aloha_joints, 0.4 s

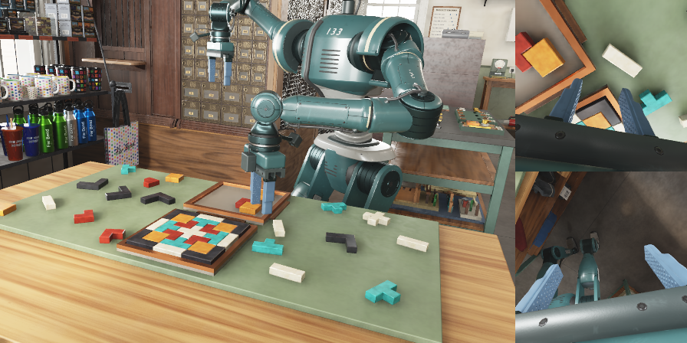R joints -18 121 29 132 -63 76 -129, 316 -271 276, 0 0 -100, 0 -100 0, 110. L joints 54 52 -59 92 -111 91 29, 479 309 71, 0 0 -100, 10 100 0, 50. Torso joints 439. Base. Camera 927 1046 403, -49 -82 -29, -87 49 5
[0.934, 0.909, -1.037, 1.614, -1.945, 1.592, 0.502, 0.45, -0.314, 2.117, 0.498, 2.307, -1.095, 1.322, -2.245, 1.00, 0.439, 0.000, 0.000, 0.000]

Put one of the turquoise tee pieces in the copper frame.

[0.976, 0.956, -1.067, 1.368, -1.894, 1.505, -0.302, 0.45, -0.314, 2.117, 0.498, 2.306, -1.095, 1.322, -2.245, 1.00, 0.439, 0.000, 0.000, 0.000]
